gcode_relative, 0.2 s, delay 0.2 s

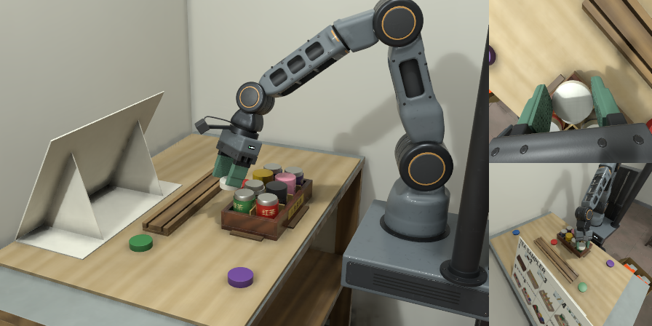R 462 169 940, 22 34 -91, 83 -56 -1, 51. Base. Camera -54 1205 1444, 39 -84 -38, -91 -41 0

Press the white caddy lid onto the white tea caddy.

G91 G1 X-7.1 Y-23.9 Z0.3 A0.1 B0.0 C-2.3 S40.8
